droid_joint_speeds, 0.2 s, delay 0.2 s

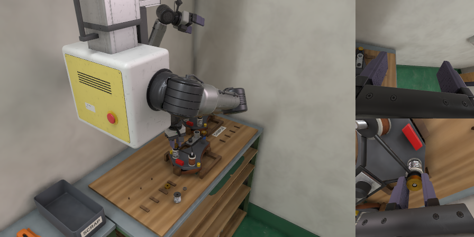R joints 68 4 -117 92 64 -65 -145, 360 59 153, 0 0 -100, -91 42 0, 27. L joints 59 13 -17 109 34 -90 43, 624 129 691, 82 -42 -39, -20 -85 49, 94. Torso joints 633. Base. Camera -518 -653 972, 68 53 -51, 61 -79 -1

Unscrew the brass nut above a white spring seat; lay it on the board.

[-0.01, 0.01, 0.01, 0.01, -0.03, -0.01, 0.07, 0.60, 0.00, 0.00, 0.00, 0.00, 0.00, 0.00, 0.00, 0.00, 0.000, 0.000, 0.000, 0.00]
